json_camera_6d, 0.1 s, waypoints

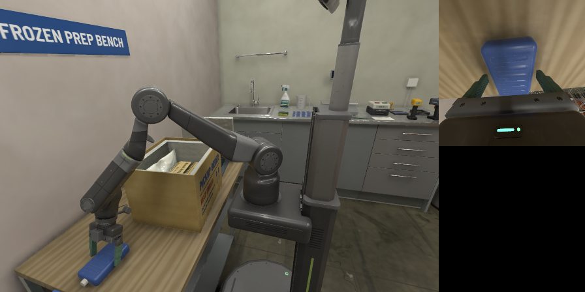R -409 396 723, -7 100 6, 93 9 -34, 106. Base. Camera 650, -5 -92 -38
{"arm": {"position": [-0.409, 0.396, 0.723], "rotation": [0.348, -0.032, 0.937, 0.935, 0.088, -0.344], "gripper": 0.106}, "base": [0.000, 0.000, 0.000]}

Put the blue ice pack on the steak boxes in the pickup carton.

{"arm": {"position": [-0.408, 0.404, 0.728], "rotation": [0.348, -0.031, 0.937, 0.935, 0.090, -0.344], "gripper": 0.106}, "base": [0.000, 0.000, 0.000]}
